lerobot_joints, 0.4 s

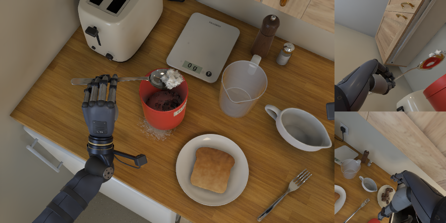R joints 104 11 -75 73 -114 93 -121, 627 3 412, 0 0 -100, 100 0 0, 96, tips 15 -12 123, 21 106 124, 4 106 125, -13 107 122, -28 104 102. L joints -1 46 -10 89 74 53 -39, 575 507 213, 91 41 -1, -2 3 -100, 0, tips 16 -39 124, 21 -52 125, 4 -51 123, -12 -50 121, -28 -49 109. Torso joints 842. Camera 289 187 995, 33 19 -92, 49 -87 -1
{"right_j1.pos": 104.5, "right_j2.pos": 10.8, "right_j3.pos": -75.2, "right_j4.pos": 73.1, "right_j5.pos": -114.1, "right_j6.pos": 92.9, "right_j7.pos": -121.2, "right_grip.pos": 100, "right_thumb_x.pos": 14.9, "right_thumb_y.pos": -12.0, "right_thumb_z.pos": 123.1, "right_index_x.pos": 21.1, "right_index_y.pos": 105.6, "right_index_z.pos": 124.2, "right_middle_x.pos": 3.9, "right_middle_y.pos": 106.3, "right_middle_z.pos": 125.3, "right_ring_x.pos": -12.6, "right_ring_y.pos": 106.7, "right_ring_z.pos": 121.6, "right_little_x.pos": -28.2, "right_little_y.pos": 104.3, "right_little_z.pos": 102.2, "left_j1.pos": -1.2, "left_j2.pos": 45.7, "left_j3.pos": -9.6, "left_j4.pos": 88.7, "left_j5.pos": 74.3, "left_j6.pos": 52.8, "left_j7.pos": -38.9, "left_grip.pos": 0, "left_thumb_x.pos": 15.7, "left_thumb_y.pos": -38.6, "left_thumb_z.pos": 123.9, "left_index_x.pos": 21.3, "left_index_y.pos": -51.6, "left_index_z.pos": 125.1, "left_middle_x.pos": 3.8, "left_middle_y.pos": -51.3, "left_middle_z.pos": 123.3, "left_ring_x.pos": -12.0, "left_ring_y.pos": -49.8, "left_ring_z.pos": 120.9, "left_little_x.pos": -27.6, "left_little_y.pos": -49.4, "left_little_z.pos": 109.4, "t1.pos": 842.5}

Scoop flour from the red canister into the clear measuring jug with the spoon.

{"right_j1.pos": 104.5, "right_j2.pos": 10.9, "right_j3.pos": -75.2, "right_j4.pos": 73.2, "right_j5.pos": -114.1, "right_j6.pos": 92.9, "right_j7.pos": -121.1, "right_grip.pos": 100, "right_thumb_x.pos": 14.9, "right_thumb_y.pos": -12.0, "right_thumb_z.pos": 123.1, "right_index_x.pos": 21.1, "right_index_y.pos": 105.6, "right_index_z.pos": 124.3, "right_middle_x.pos": 3.9, "right_middle_y.pos": 106.3, "right_middle_z.pos": 125.3, "right_ring_x.pos": -12.6, "right_ring_y.pos": 106.7, "right_ring_z.pos": 121.6, "right_little_x.pos": -28.2, "right_little_y.pos": 104.3, "right_little_z.pos": 102.2, "left_j1.pos": 6.8, "left_j2.pos": 39.0, "left_j3.pos": -11.6, "left_j4.pos": 91.2, "left_j5.pos": 75.9, "left_j6.pos": 46.6, "left_j7.pos": -50.3, "left_grip.pos": 0, "left_thumb_x.pos": 15.8, "left_thumb_y.pos": -52.8, "left_thumb_z.pos": 118.8, "left_index_x.pos": 20.3, "left_index_y.pos": -43.7, "left_index_z.pos": 121.5, "left_middle_x.pos": 4.4, "left_middle_y.pos": -48.6, "left_middle_z.pos": 121.5, "left_ring_x.pos": -12.0, "left_ring_y.pos": -46.8, "left_ring_z.pos": 118.9, "left_little_x.pos": -27.5, "left_little_y.pos": -49.2, "left_little_z.pos": 109.4, "t1.pos": 842.5}
